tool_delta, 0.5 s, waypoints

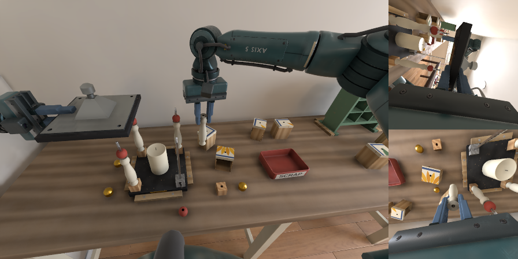R 28 277 392, 0 100 -1, -97 0 -22, 23. L -297 209 315, 99 1 11, 1 -100 0, 16. Base. Head -7 39. Camera 458, 0 63 78, 100 0 0

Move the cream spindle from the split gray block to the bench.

R500500575500500500494 L500501500499500500496 B500500500 E501500
